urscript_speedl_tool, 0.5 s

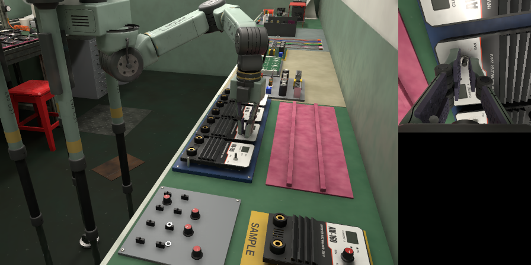R 129 411 838, 0 100 0, -91 0 42, 10. Base. Camera 1264, 0 45 89, 100 0 0

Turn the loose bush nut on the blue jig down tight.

speedl(in_tool([0.002, -0.007, 0.001, 0.00, 0.00, 1.47]), a=5)
rq_move(235)
set_base([0.000, 0.000, 0.000])
